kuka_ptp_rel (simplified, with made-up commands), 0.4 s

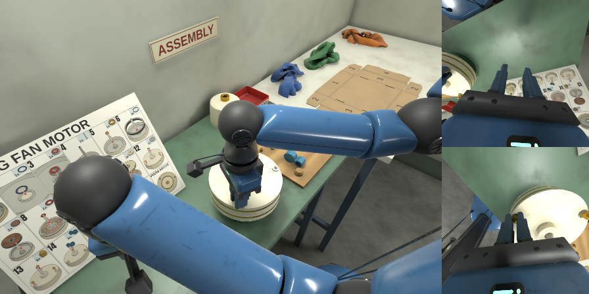R joints -46 19 82 0 -101 158, 410 121 123, 0 0 -100, 92 -38 0, 12. L joints 23 3 112 7 -111 -50, 440 340 176, 13 -7 -99, 50 87 0, 34. Torso joints 788. Base. Camera 198 372 618, 51 -49 -71, -72 -70 -3

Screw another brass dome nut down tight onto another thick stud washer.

R: PTP_REL {A1 0.01, A2 0.09, A3 -0.12, A4 -0.01, A5 0.05, A6 -6.47}
R: GRIP(27.1)
